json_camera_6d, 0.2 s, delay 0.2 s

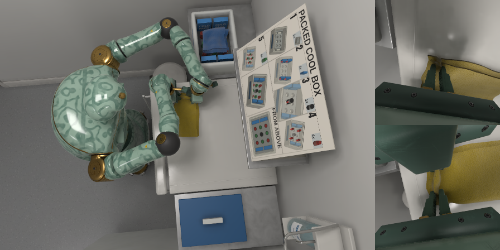R -44 -141 1314, 35 16 92, 9 98 -20, 8. L 23 -136 1314, -18 21 96, 9 98 -20, 10. Base. Camera 1277, 0 -21 -98
{"right": {"position": [-0.044, -0.141, 1.314], "rotation": [0.931, -0.152, -0.331, 0.088, 0.976, -0.202], "gripper": 0.008}, "left": {"position": [0.023, -0.136, 1.314], "rotation": [0.980, -0.047, 0.194, 0.086, 0.976, -0.202], "gripper": 0.010}, "base": [0.000, 0.000, 0.000]}

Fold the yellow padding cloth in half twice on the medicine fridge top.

{"right": {"position": [-0.044, -0.140, 1.313], "rotation": [0.932, -0.156, -0.326, 0.092, 0.975, -0.204], "gripper": 0.004}, "left": {"position": [0.023, -0.135, 1.313], "rotation": [0.980, -0.047, 0.195, 0.086, 0.977, -0.197], "gripper": 0.005}, "base": [0.000, 0.000, 0.000]}
